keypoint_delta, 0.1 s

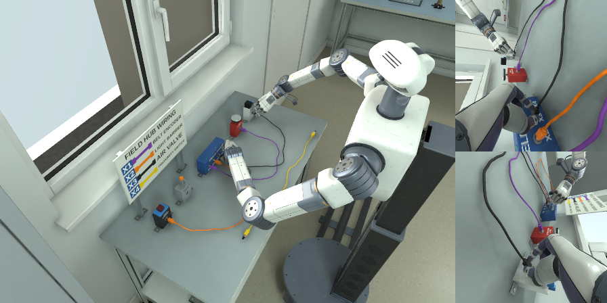R 161 1151 1397, -52 80 30, -51 0 -86, 1, tips 16 36 123, 17 58 125, 6 45 63, -10 43 56, -22 42 51. L -22 1152 1076, -56 77 32, -50 0 -86, 1, tips 16 -35 124, 16 -57 125, 6 -45 63, -10 -43 56, -22 -42 51. Base. Camera 1201, 0 72 69, 100 0 0

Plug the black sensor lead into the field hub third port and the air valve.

R490501508498500496502500504t502527487i504472486m500500500r500500500l501499501 L489502502500498506495498498t503472487i506530484m500500500r500500500l500500500 B500500500
